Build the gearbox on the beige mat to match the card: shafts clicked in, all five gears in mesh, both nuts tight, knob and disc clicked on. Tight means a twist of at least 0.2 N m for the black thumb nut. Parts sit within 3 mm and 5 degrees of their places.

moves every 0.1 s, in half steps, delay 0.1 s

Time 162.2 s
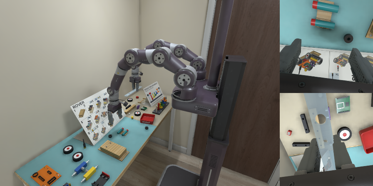C523 R490622554500600501586500448027e540522532 L453646467500600501448500415090e491531451

B492533500
B495522500
B498511500
hold
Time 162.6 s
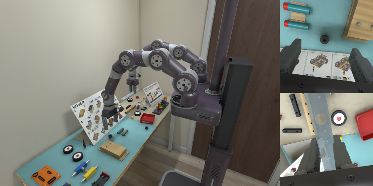C523 R484622539500600501586500449027e534522516 L448646452499600501448500415090e486531435

hold
hold
hold
L501498494
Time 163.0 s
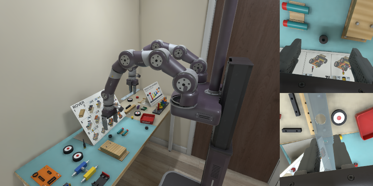C523 R485622539500600500586500449027e534522516 L448646452499600500448500415090e486531435

hold
hold
hold
R531506511
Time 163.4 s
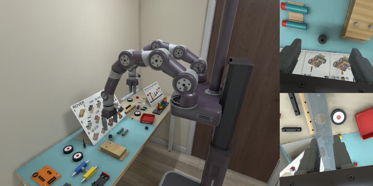C523 R484622539500600500586500449027e534522516 L448646452499600500448500415090e486531435

R560516522
R582522529
R595526535
R600528539
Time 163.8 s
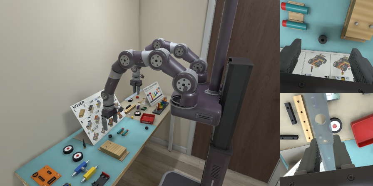C523 R495626543500600500586500449027e538519520 L448646452499600500448500415090e486531435

R598530538
R599530537
R599528537
R599528537
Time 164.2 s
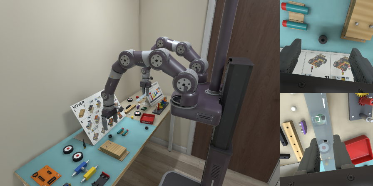C523 R516633552499600500586500449027e547517528 L448646452499600500448500415090e486531435

R598530536
R598530536
R597528537
R598528538
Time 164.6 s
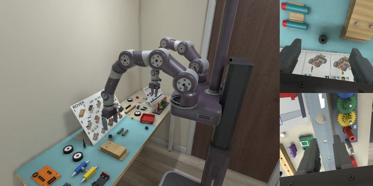C523 R537640560499600500586500449027e557519538 L448646452499600500448500415090e486531435

R594530536
R573530526
R547530517
R521518506
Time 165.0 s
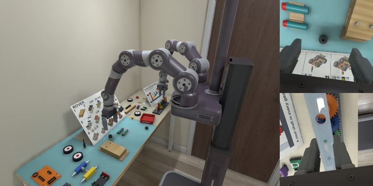C523 R557647568500600500586500448027e569525548 L448646452499600500448500415090e486531435

R506504501
R501498497500502500500
hold
hold
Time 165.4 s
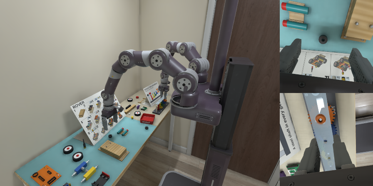C523 R559649569500600500585500448027e569526549 L448646452499600500448500415090e486531435

hold
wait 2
R499498498
hold
R501498497
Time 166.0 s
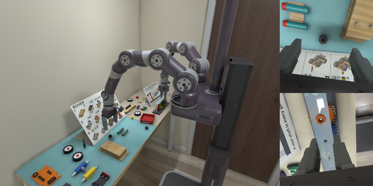C523 R558649569500600500585500448027e569526549 L448646452499600500448500415090e486531435

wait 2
R497500495
R496506493498500501500
R497508495
R498508497498500501500
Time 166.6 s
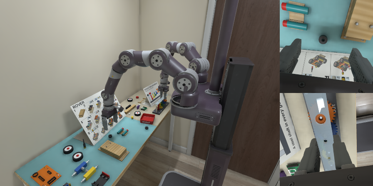C523 R558650568500600499585500448027e568527549 L448646452499600500448500415090e486531435

R501506497
R502506499
hold
hold
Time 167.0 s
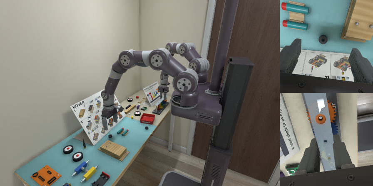C523 R557652568499600499585500448027e568529549 L448646452499600500448500415090e486531435

hold
R502498499
R502500499
R501502497
R501502497
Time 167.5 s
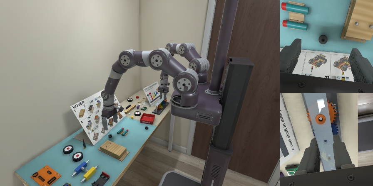C523 R557653568499600499585500448027e568529550 L448646452499600500448500415090e486531435

R501502497
hold
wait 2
R502498499
R502498499502500499500
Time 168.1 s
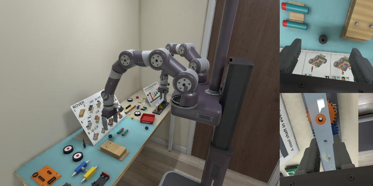C523 R557653568499600499585500448027e568530550 L448646452499600500448500415090e486531435

R501502497
R501504497
R501506497503500501500
R501506497
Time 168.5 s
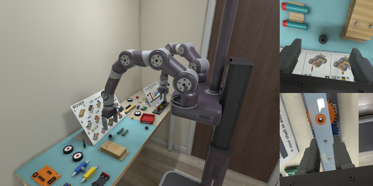C523 R557654568500600500585500448027e568530550 L448646452499600500448500415090e486531435

R501506497
R502506496
R502504496
hold
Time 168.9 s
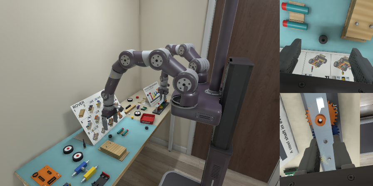C523 R557656568500600501585501448027e567532550 L448646452499600500448500415090e486531435

hold
R501500497500500500515 L491520508500500500460
R501498497500500500511 L482542517500500500460
L481558518500500500460
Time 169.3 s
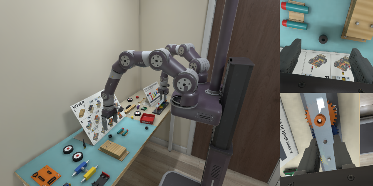C523 R558656568500600501585501448042e567532550 L448647453499600500448500415090e485533436

R500494500 L483566514501500502476
R502478499 L490572507
R502462499 L498574501
R502460496 L500564500
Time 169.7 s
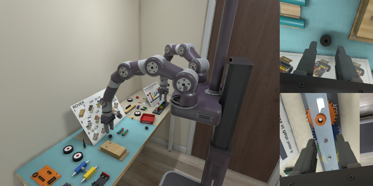C523 R557654568500600501585501448038e568530549 L444662456500600500448500415036e483548438

R501466497 L499546498
R502480499 L501524497
hold
hold
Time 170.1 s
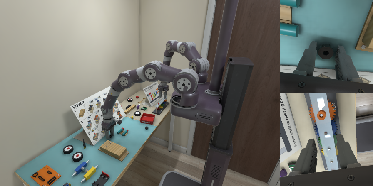C523 R557647568500600501585501448038e569524548 L444672456500600500448500415036e483559438

L500498500500500500464
hold
hold
hold
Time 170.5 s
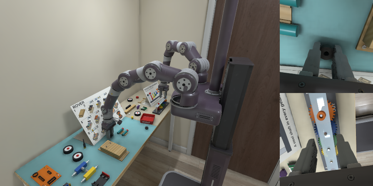C523 R558647568500600501585501448038e569524548 L444672456499600500448500415025e483559438

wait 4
L499498496
hold
hold
hold
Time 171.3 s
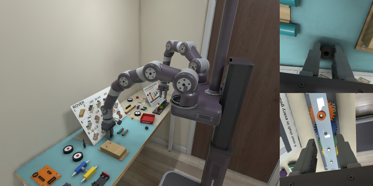C523 R558647568500600501585500448038e569524548 L444672456500600500448500415025e482559438

R477494484500510500500
R451492470500522500500
R431492457500532500500 L501498497
R418496449500538500540
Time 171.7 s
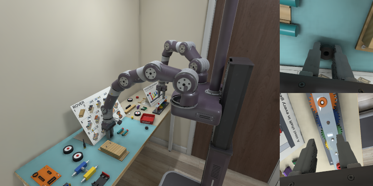C523 R550647564500600501579500438038e565524545 L444672456499600500448500415025e482559438

R416498443500540500540
R419498436498540501537
R425496430499540503500
R430496427499540503500
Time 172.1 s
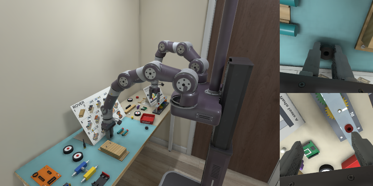C523 R532646551501600501557500418090e552524535 L444672456500600500448500415025e482559438

R437498420498540501500
R442498413498542501500
R448498407498542501500
R457498403499542503500
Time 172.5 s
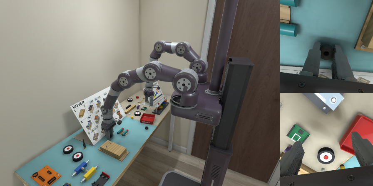C523 R517646531501600501525501403090e539524519 L444672456500600500448500415025e482559438

R468498401499540503500
R478498399498540501500
R486496396498542501500
R493498396498540501500
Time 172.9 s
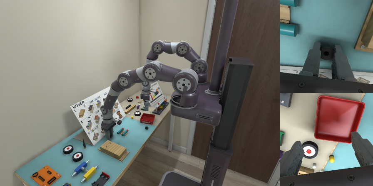C523 R512646510500600501494501400090e534523503 L444672456500600500448500415025e482559438

R502498395498540501500
R511498397498540501500
R516498398498540501500
R519498403498540501500
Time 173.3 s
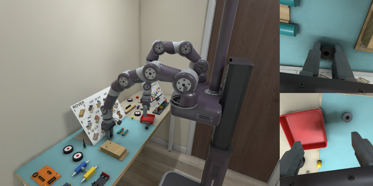C523 R512646490500600502468502405090e533522491 L444672456500600500448500415025e482559438

R519498420497532499500
R517498443497522499500
R511498469498512501500
hold
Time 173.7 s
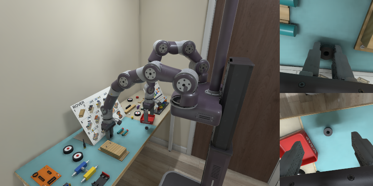C523 R516646475500600501449501414090e534521477 L444672456500600500448500415025e482559438

hold
hold
hold
hold
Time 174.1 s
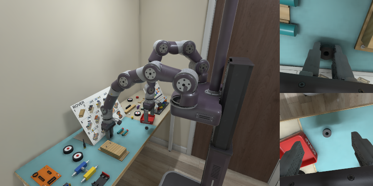C523 R516646474500600501448501415090e534521476 L444672456500600500448500415025e482559438

R504498502
hold
hold
hold
R493520507500500500460
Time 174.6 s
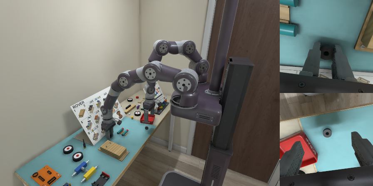C523 R516646474500600501448501415090e534521477 L444672456500600500448500415025e482559438

R484542516500500500460
R482558517500500500464
R486566514
R494572509
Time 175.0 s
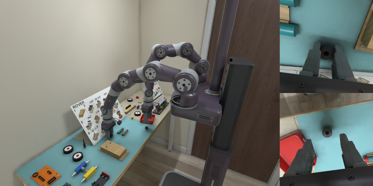C523 R513654477501600501448501415048e530529478 L444672456499600500448500415025e482559438

R501572502
R504560499
R503542501
R503522501
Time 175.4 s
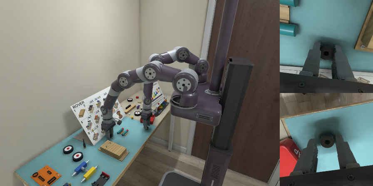C523 R512669478501600501448501415036e527544479 L444672456500600500448500415025e482559438

hold
hold
R503498501500500500464
hold
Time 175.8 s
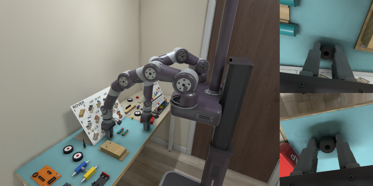C523 R512672478500600501448501415036e527547479 L444672456500600500448500415025e482559438

hold
hold
hold
hold
R502470499 L503468501
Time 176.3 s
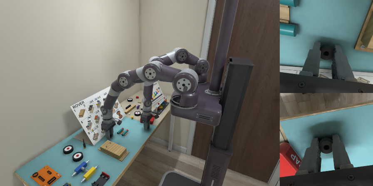C523 R512672478501600501448501415025e527547479 L444672456500600500448500415025e482559438

R502438499 L504436499
R503414501 L506410501
R503404505500500500500 L512400504
R502414532 L524412515
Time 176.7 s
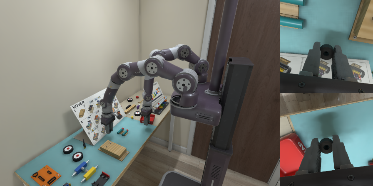C523 R512658478500600501448500414025e529536479 L444658456499600501448500415025e483547438

R505434562 L537436526
R506464585 L548464535
R509486600 L555482540
R514496604 L557494542
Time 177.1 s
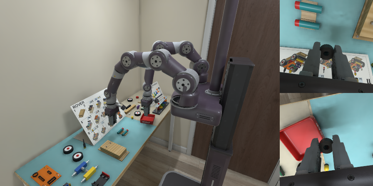C523 R513646495500600500448500414025e533523493 L454647463499600500448500415025e489532442

R521498604 L558498540
R527498602 L557498539
R532496599 L557496539
R537496598 L558498540
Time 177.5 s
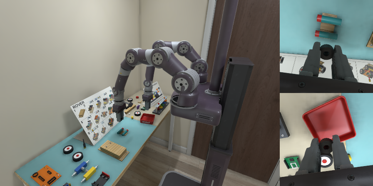C523 R517646514500600500448500414025e535523506 L464646471499600500448500415025e494530447

R543498597 L557498542
R549498595 L557500539
R551498591 L557500539
R556496588 L557498539
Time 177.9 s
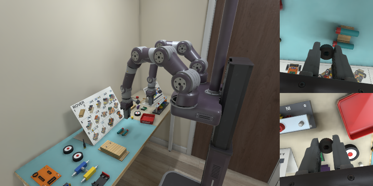C523 R526646534500600500448500415025e543523521 L476647480499600500448500415025e501529454

R561496584 L555498540
R560498573e540500557 L554498538e519502514
R557498560 L556498537
R552498552 L557498539
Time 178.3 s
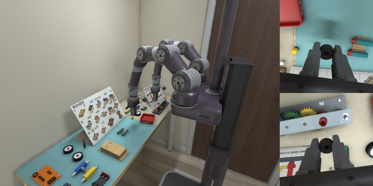C523 R538646552500600500448500415025e552523535 L488646489499600500448500415025e509529460

R551498548 L557500539
R545496542 L554498538
R537498533 L553498537
R522498519 L554498538
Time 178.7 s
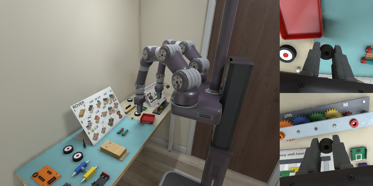C523 R549646563500600500448500415025e562523543 L502647499499600500448500415025e519529467

L555498540
L556498537
L555498536
L549498534
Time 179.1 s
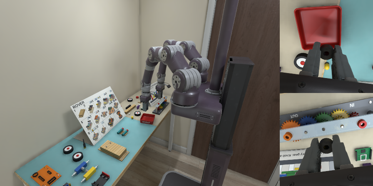C523 R550646563500600501448501415025e563523544 L514647508499600500448500415025e528531472

L540498528
L524498515
hold
hold
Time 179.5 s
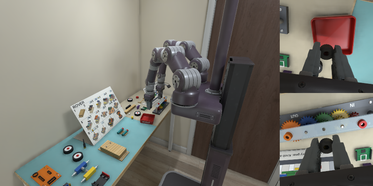C523 R550646564500600500448500415025e563523544 L519647512500600500448500415025e531532473

hold
hold
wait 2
R499496496
hold
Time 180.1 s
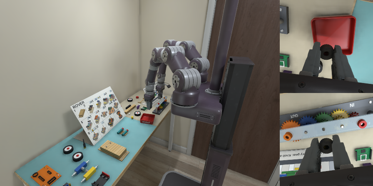C523 R550646563500600501448501415025e563523544 L519647512500600500448500415025e531532473

hold
hold
B500499500
B500492500
B500479500
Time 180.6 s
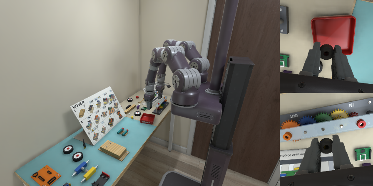C523 R550646563500600501448501415025e563523544 L519647512500600500448500415025e531532473

B500465500
B499455500
B499451501
B500453501
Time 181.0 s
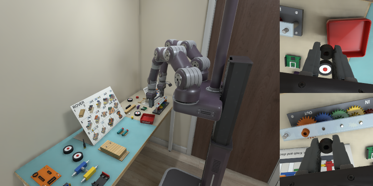C523 R556646574500600501448501415025e570523555 L526647523500600501448501415025e538532485

B500463500
B500476500
B500490500
hold
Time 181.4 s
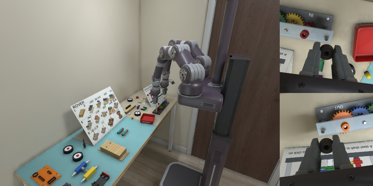C523 R566646590500600500448500414025e578522569 L535647539500600500448500415025e547531499

hold
hold
hold
hold
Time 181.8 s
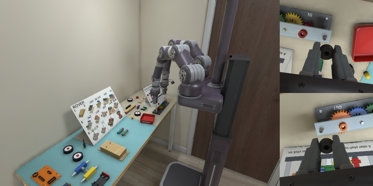C523 R565645588500600501448501414025e578523569 L534647537500600501448501414025e547532499

hold
hold
hold
R501498497
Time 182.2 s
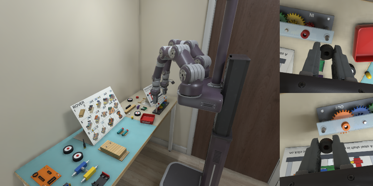C523 R565646589500600500448501414025e578523569 L535647538500600500448500415025e547532499

R505500497 L503500498
R519506492 L514508493
R528512488 L521514488
R522514490 L517514489
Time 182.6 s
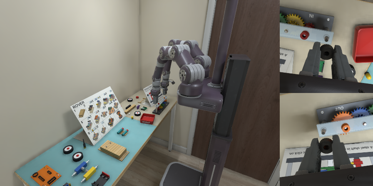C523 R567647589500600501448501414025e579523570 L536648538500600500448500415025e548532499

R510512493 L507512493
R502512496 L501512497
R501510497 L499510498
R499504498
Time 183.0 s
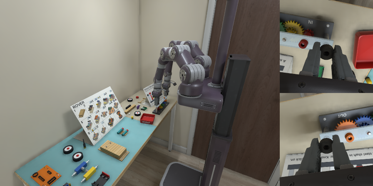C523 R570650588500600500448501414025e580526571 L538651537500600500448500415025e549534500

L501500497
hold
R501496497
R501496497500508500500 L501496497500510500500
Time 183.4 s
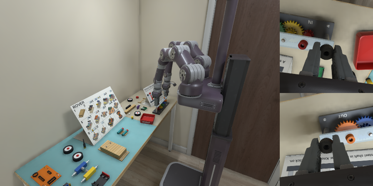C523 R570651588500600500448501414025e580527571 L538652537500600501448500415025e549535500

R501498497500546500500 L501498497500550500500
R499498496501582502500 L501500497500588500500
R499500496501598502500 L501502497500606500500
R499500496500600500500 L501502497500608500500
